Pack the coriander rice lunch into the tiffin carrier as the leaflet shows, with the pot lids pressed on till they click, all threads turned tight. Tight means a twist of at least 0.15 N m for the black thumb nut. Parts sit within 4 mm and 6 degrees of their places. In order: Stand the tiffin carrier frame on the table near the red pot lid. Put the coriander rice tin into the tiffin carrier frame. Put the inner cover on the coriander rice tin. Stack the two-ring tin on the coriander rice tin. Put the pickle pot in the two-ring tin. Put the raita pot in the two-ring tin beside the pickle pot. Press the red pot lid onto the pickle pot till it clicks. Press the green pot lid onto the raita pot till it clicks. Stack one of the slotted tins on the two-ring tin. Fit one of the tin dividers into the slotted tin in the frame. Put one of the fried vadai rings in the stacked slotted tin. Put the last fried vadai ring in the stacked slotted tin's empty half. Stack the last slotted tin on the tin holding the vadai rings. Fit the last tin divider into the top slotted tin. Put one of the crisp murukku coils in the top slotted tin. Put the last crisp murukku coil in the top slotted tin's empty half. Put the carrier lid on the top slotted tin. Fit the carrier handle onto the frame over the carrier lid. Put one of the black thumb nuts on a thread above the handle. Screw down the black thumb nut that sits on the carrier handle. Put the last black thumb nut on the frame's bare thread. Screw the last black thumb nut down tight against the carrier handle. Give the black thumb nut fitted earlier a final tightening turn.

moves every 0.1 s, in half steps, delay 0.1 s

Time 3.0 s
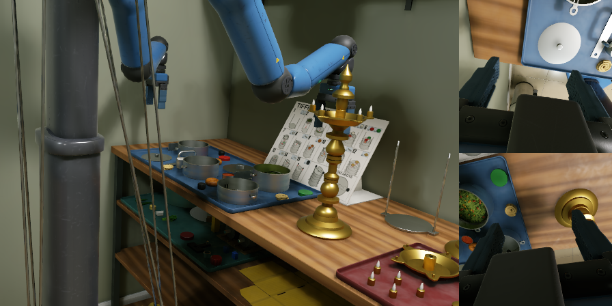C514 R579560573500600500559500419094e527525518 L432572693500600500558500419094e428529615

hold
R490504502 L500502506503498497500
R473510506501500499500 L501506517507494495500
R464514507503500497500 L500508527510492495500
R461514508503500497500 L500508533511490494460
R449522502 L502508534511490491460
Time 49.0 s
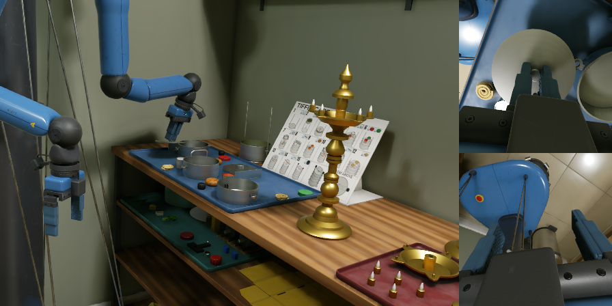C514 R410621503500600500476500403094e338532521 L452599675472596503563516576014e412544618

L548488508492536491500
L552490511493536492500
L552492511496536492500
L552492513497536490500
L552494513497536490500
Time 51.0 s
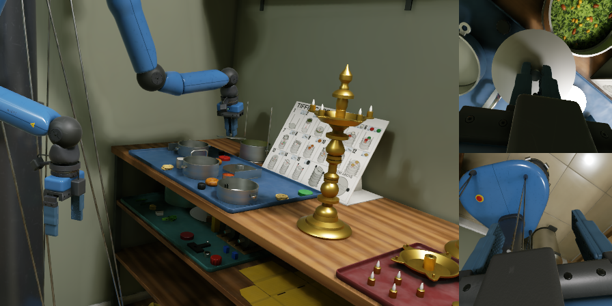C514 R409621503500600500476500403094e338532521 L511594691515597518588496453014e436538634

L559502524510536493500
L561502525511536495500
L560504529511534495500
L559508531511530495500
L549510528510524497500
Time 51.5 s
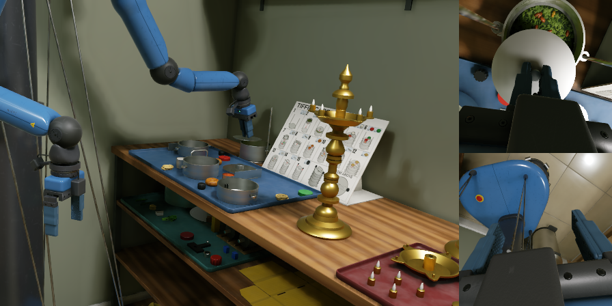C514 R410621503500600500476500403094e338532521 L528595698526594521567498426014e446532640

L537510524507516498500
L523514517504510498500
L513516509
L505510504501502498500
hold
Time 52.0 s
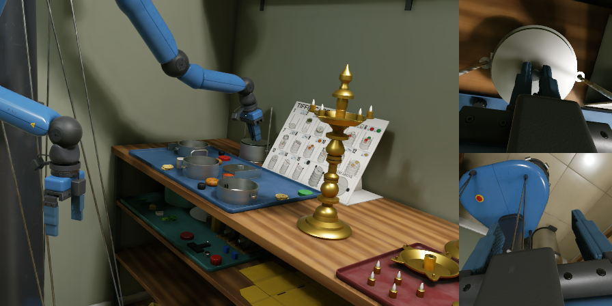C514 R410621503500600500476500403094e338532521 L536599703530593522558500419014e454526646

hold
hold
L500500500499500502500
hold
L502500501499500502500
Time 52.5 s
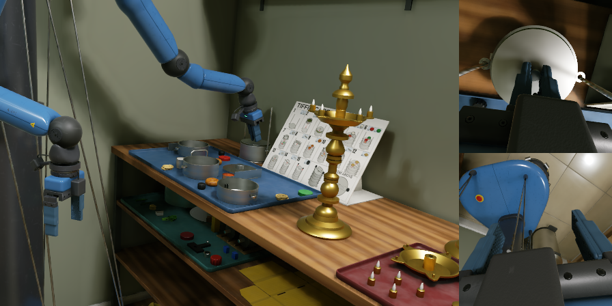C514 R410621503500600500476500403094e338532521 L536599703530593521558500418014e454525647

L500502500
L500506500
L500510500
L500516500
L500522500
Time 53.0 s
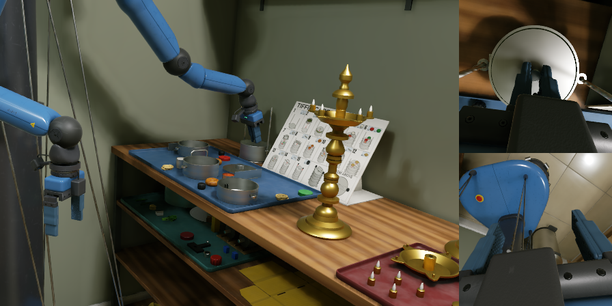C514 R410621503500600500476500403094e338532521 L536602704529593521558500418014e456524648

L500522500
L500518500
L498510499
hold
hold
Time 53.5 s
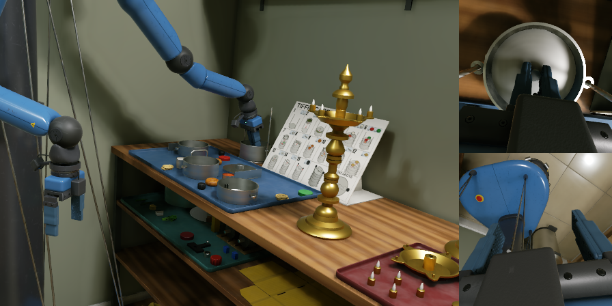C514 R410621503500600500476500403094e338532521 L536606703529593521558500418014e457522648

L500500500499500502516
hold
hold
hold
hold
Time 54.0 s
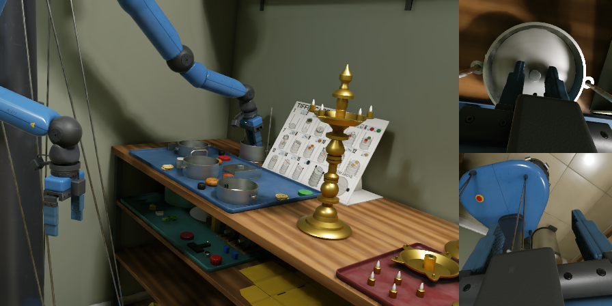C514 R410621503500600500476500403094e338532521 L536606704529594521558500418030e458521649

hold
L500488500
L500472500
L500462497
L498460493
L492470484499498502500
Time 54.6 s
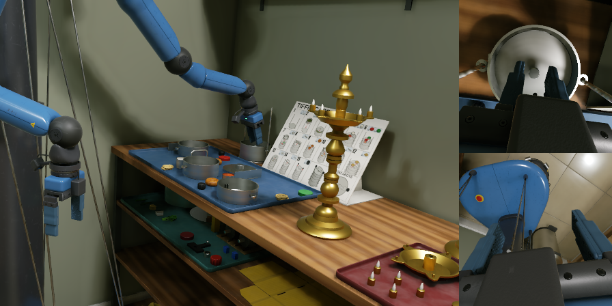C514 R410621503500600500476500403094e338532521 L536600703529594521558500418030e455525647

L486484472496494502500
L477494453495492504492
L466496431492488504500
L458496412491486506500
L454496404490486507500
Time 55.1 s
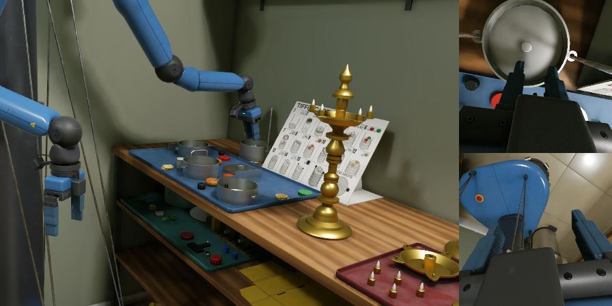C514 R410621503500600500476500403094e338532521 L529596690525595518564498423030e446533637

L453498401490484507500
L453500401490484507500
L453502401488484509500
L453502401488484509500
L453500401488484509500
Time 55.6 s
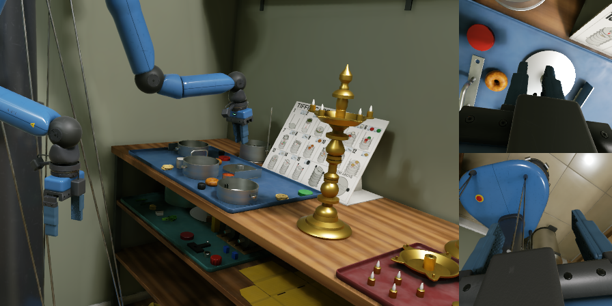C514 R409621503500600500476500403094e338532521 L518596666517598513574496433022e435540626

L453500401490484507500
L453500401490484507500
L453502399490484510500
L453502401490484510500
L455502405491484508500
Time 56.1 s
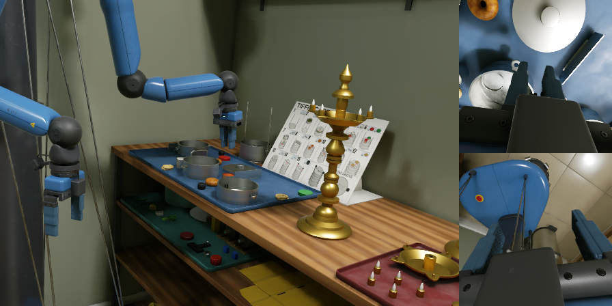C514 R409621503500600500476500403094e338532521 L503596636507600506584497446022e420544617

L463500418492486507500
L472500437492490507500
L480502453494492505500
L484500464496494505500
L489500475498496503500
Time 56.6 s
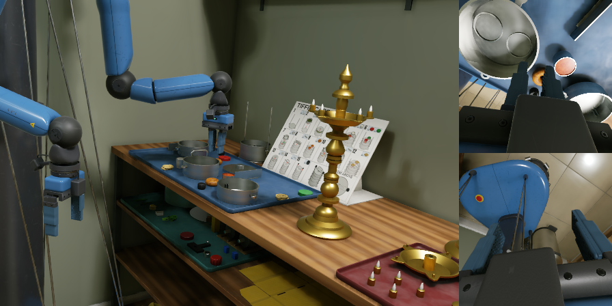C514 R409621503500600500476500403094e338532521 L495596618501600501590500456022e415544615

L494500488
hold
hold
hold
L506512512
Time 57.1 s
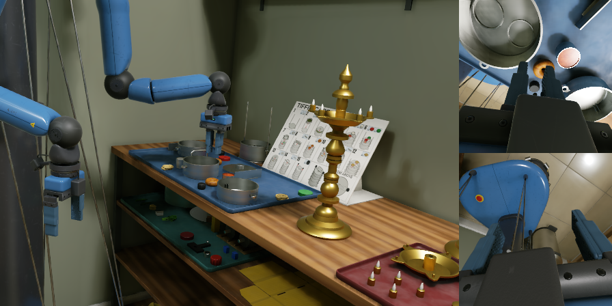C514 R409621503500600500476500403094e338532521 L494596616500600500590500457022e414544615

L513526522
L516534529500498500500
L515536531
L511536523
L506536512
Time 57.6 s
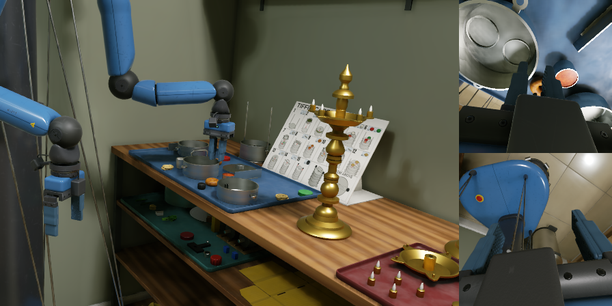C514 R410621503500600500476500403094e338532521 L497605623499600500591501458022e418544615

L502534504
L500530500
L500518500
hold
hold
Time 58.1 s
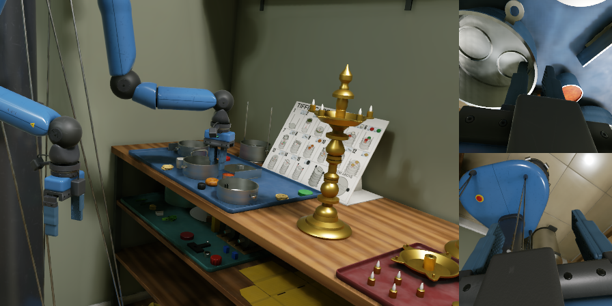C514 R410621503500600500476500403094e338532521 L498611623500600500591500458022e419544615

L498498499500500500478
hold
hold
L500500500
hold
hold
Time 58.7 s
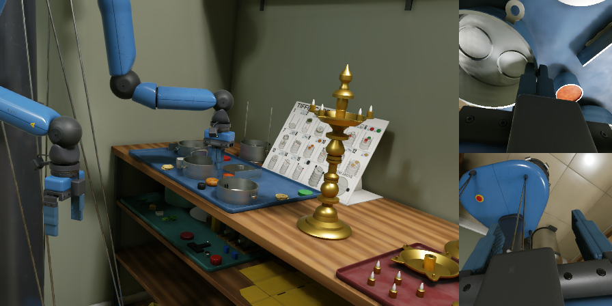C514 R409621503500600500476500403094e338532521 L498611623500600500591500458004e419544615

hold
hold
L500484503
L502466504500502500500
L504460508500508500500
L507462515500514500500
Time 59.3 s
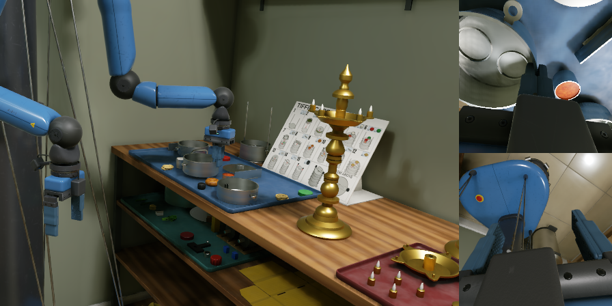C514 R410621503500600500476500403094e338532521 L498607624500600500590500457004e418544615

L510454527500522500500
L513446537500528503500
L515446543500532503500
L515450548500536503500
L515454548499538502500
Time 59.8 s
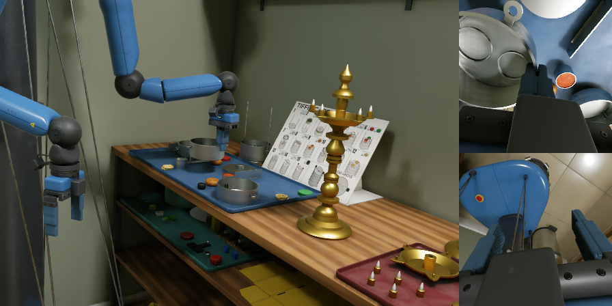C514 R410621503500600500476500403094e338532521 L501593633499600500576500435004e424543618

L515456548499536502500
L515460548500536503500
L516462549502538501500
L516464549501538498500
L516466549500536497500
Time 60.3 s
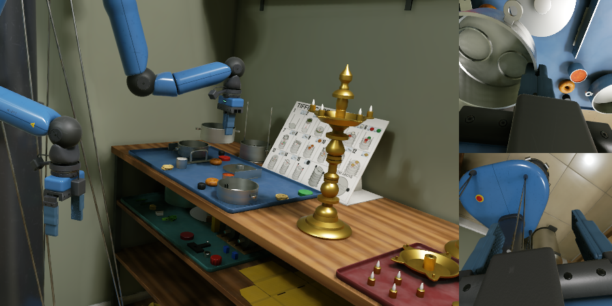C514 R410621503500600500476500403094e338532521 L505582646498600499549500413004e433541623

L516468549501536498500
L518470550502536497500
L519470549504536495500
L519470549504536495500
L518472550504536498500
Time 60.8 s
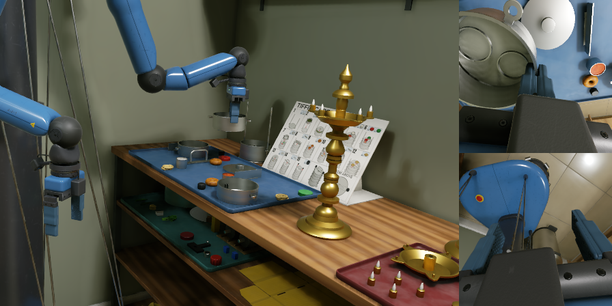C514 R410621503500600500476500403094e338532521 L510575659501600500519500402004e439538628

L521474550504536498500
L521472550504536498500
L521472550504536498500
L522472551503536500500
L523474549502536501500
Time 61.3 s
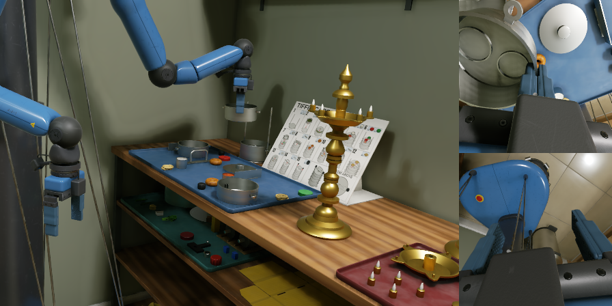C514 R410621503500600500476500403094e338532521 L516567674504600501481502402004e448532637

L525476548502534501500
L526480546500530503500
L526486539500524503500
L525492531500518503500
L524496525500514503500
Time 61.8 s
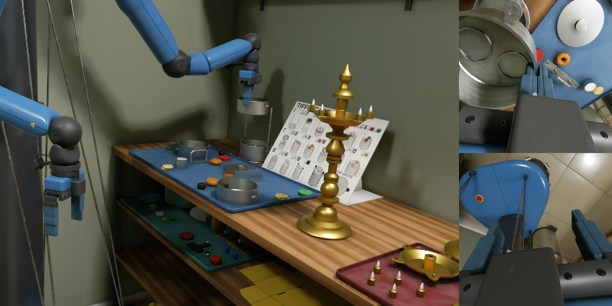C514 R410621503500600500476500403094e338532521 L523562686502600500454501411004e458523645

L521498523500512503500
L512500514
L505500504
hold
hold
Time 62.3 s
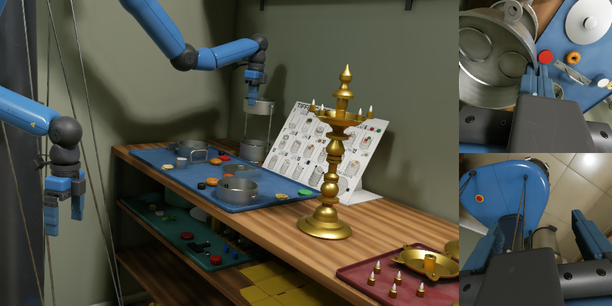C514 R410621503500600500476500403094e338532521 L527562690500600500448500415004e461520648

hold
hold
L500500500500502500500
hold
L499504502501502498500
L497508500503504500500
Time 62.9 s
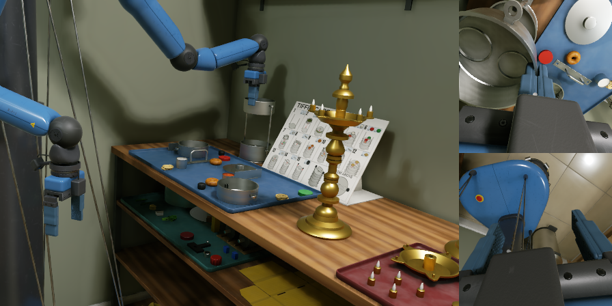C514 R410621503500600500476500403094e338532521 L527562690500600500447500415004e461520648

L498510499
L501512498500500500500
L500508500
hold
hold
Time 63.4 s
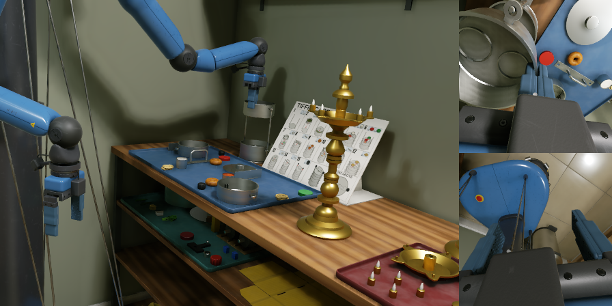C514 R410621503500600500476500403094e338532521 L527565690500600500446500416004e460520647

hold
L498498499
L498502499
L500520500
L500538500
L500554500
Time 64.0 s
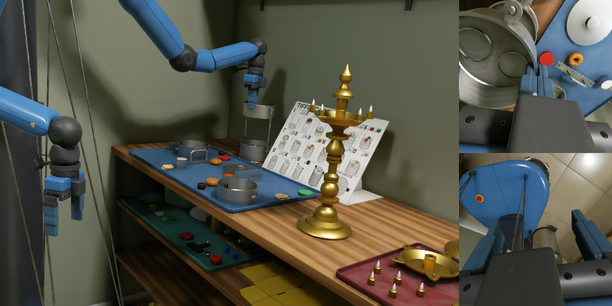C514 R410621503500600500476500403094e338532521 L527567690500600500446500416004e460521647

L500562500
L498566499
L498564499
L500558500
L500550500
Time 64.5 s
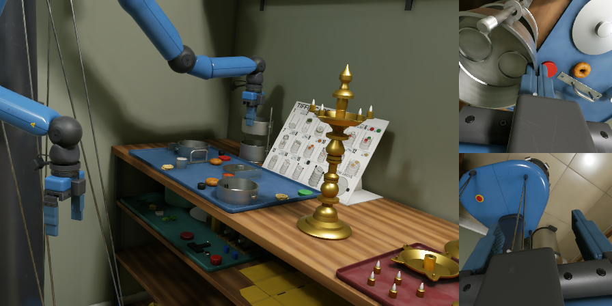C514 R410621503500600500476500403094e338532521 L527586690500600500446500416004e460521647

L500536500
L500524500
L499518502
L500516500
hold
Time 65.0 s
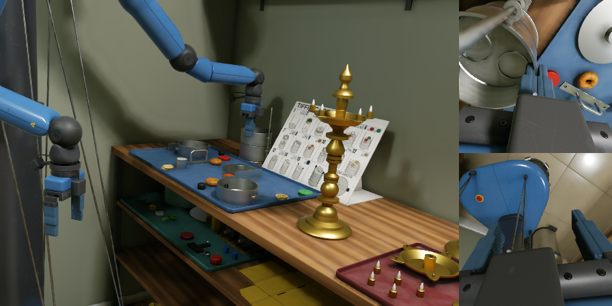C514 R410621503500600500476500403094e338532521 L527595690500600500446500416004e461520648

hold
hold
L500502500500500500512
hold
hold
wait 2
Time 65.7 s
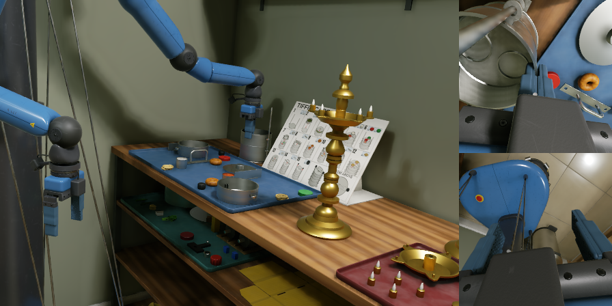C514 R409621503500600500476500403094e338532521 L527595690500600500446500416004e461520648

hold
hold
hold
L500488500
L500472500
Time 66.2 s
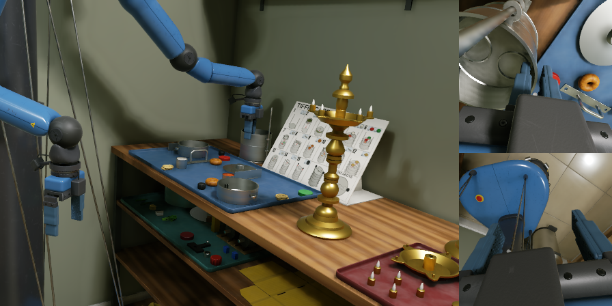C514 R410621503500600500476500403094e338532521 L527595690500600500446500416016e461520647

L497462498500500500540
L496462492500498500540
L496470482500496500540
L492480470500492500540
L486490448500488500500
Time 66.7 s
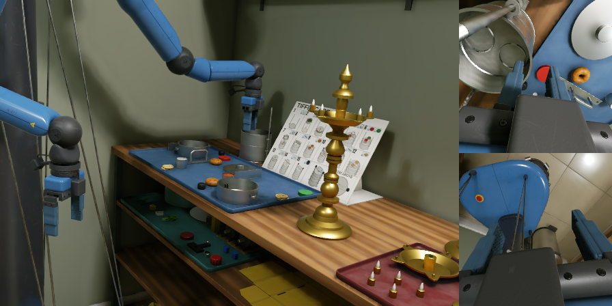C514 R409621503500600500476500403094e338532521 L526586686500600501449501414047e457524644

L481496424500482500500
L476502408500478500500
L473510398500476500500
L474514397497474500500
L474518399497474500500
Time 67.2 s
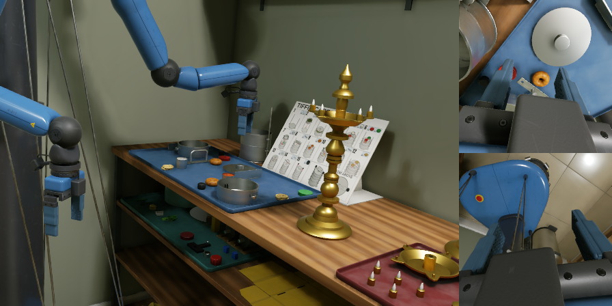C514 R409621503500600500476500403094e338532521 L519587661500600501468501405058e446535630

L474520399500476500500
L474522399500476500500
L474522399497476500500
L474522399497476500500
L476520401497476500500
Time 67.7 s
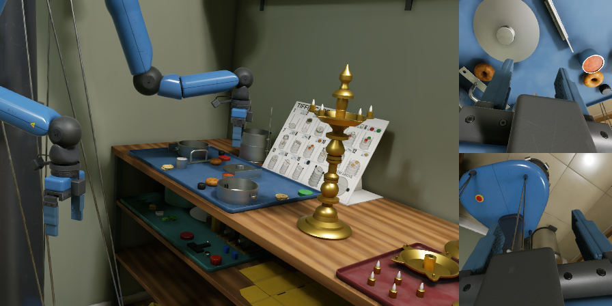C514 R410621503500600500476500403094e338532521 L512593633500600501491501400058e434541619

L477520403498476499500
L479518417500480500500
L483514438499486502500
L489510455497488500500
L493508462498490499500
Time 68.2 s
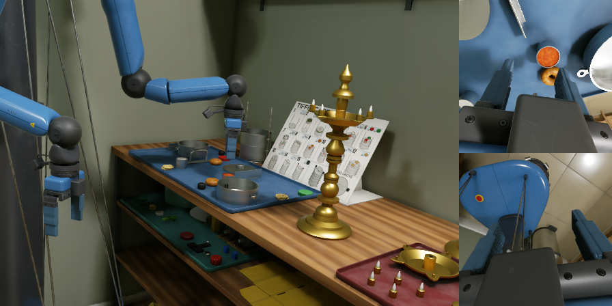C514 R409621503500600500476500403094e338532521 L507597613500600500508500400058e427542614

L495504474
hold
L500500497
hold
L500500500
L502512501499498502500
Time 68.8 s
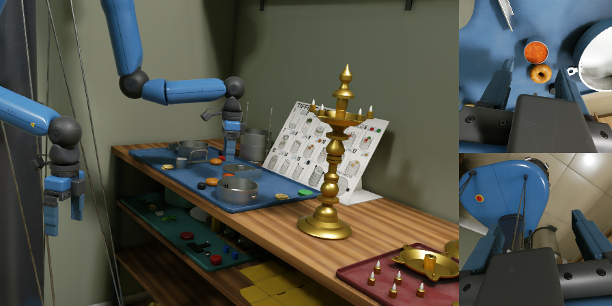C514 R410621503500600500476500403094e338532521 L507598610501600500510500401058e426543614

L504534501
L504548501
L506552499
L506550499
L503544500
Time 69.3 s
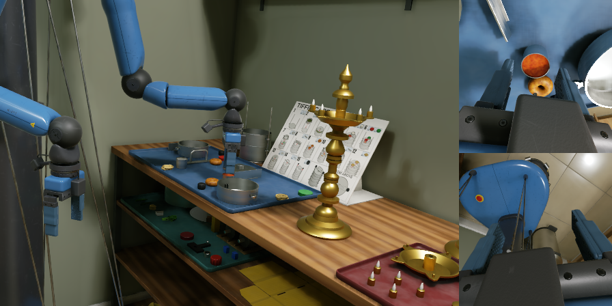C514 R410621503500600500476500403094e338532521 L508610610500600500511500401058e429542613

L500532500
L499514502
hold
hold
L500500500500500500477
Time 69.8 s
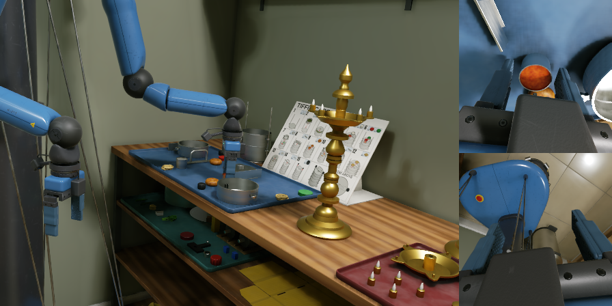C514 R409621503500600500476500403094e338532521 L508615610500600500511500401058e429542614

hold
hold
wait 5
L500498500500500500492
hold
hold
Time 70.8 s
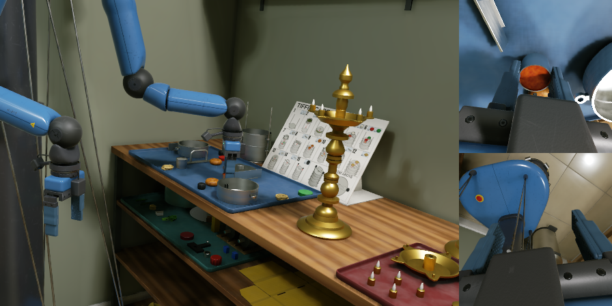C514 R410621503500600500476500403094e338532521 L508615610500600500511500401040e429542614

L500478500
L500456500
L500454503
L501462508500498500500
L503464522500496500500
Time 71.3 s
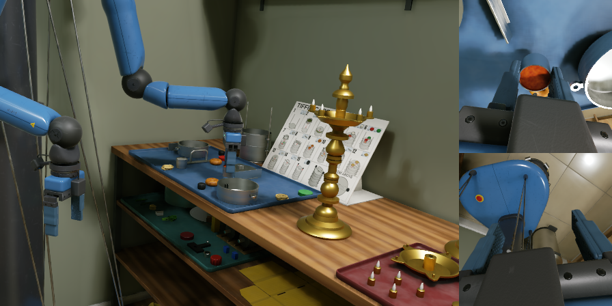C514 R409621503500600500476500403094e338532521 L508606611500600500512500401040e428542614

L504462538499494502500
L511458563499488502500
L516456583502484501500
L515460595502484501500
L517464599502484501500
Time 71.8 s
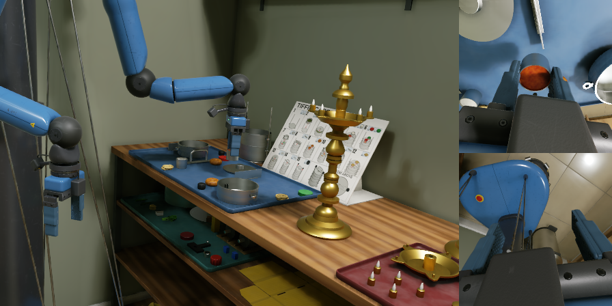C514 R410621503500600500476500403094e338532521 L511596626500600499522499402040e431542617

L516468601502482501500
L517470602500482500500
L518474600500482500500
L518474600502482501500
L517474602503482500500
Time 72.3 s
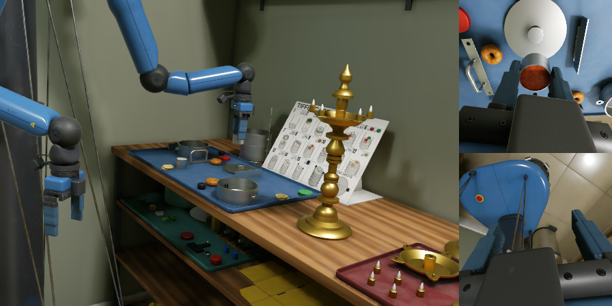C514 R410621503500600500476500403094e338532521 L516587657499600499539499408040e443537628

L520476601501482498500
L523478601500484500500
L523480601502484501500
L525484598503484500500
L529490588501486498500
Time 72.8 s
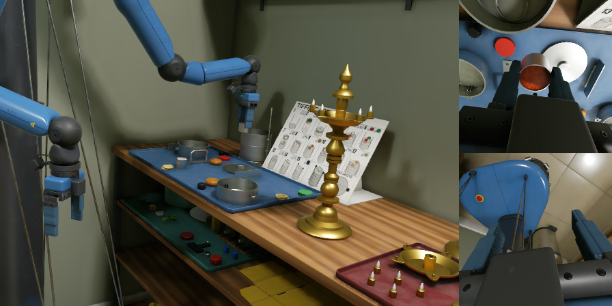C514 R410621503500600500476500403094e338532521 L522582684499600499553500415040e455526643

L526496569501490498500
L522502548501494498500
L521506533501496498500
L517506525
L509504514
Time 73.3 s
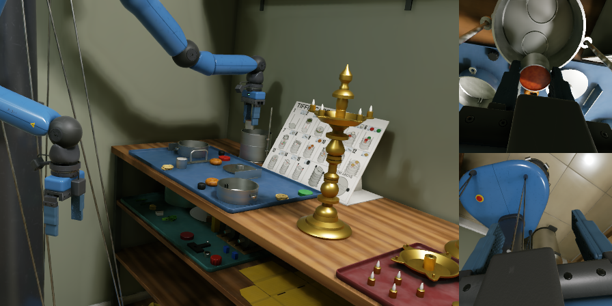C514 R410621503500600500476500403094e338532521 L528583698500600499558500419040e463515653

hold
hold
hold
hold
L501512498
L501528498501498498500
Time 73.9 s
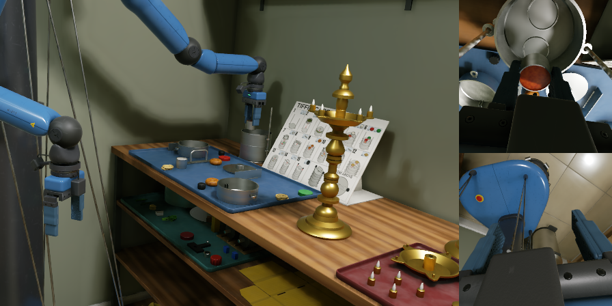C514 R409621503500600500476500403094e338532521 L529584698500600500558500419040e464514653

L500542500
L500548500
L500542500
L500532500
L500522500
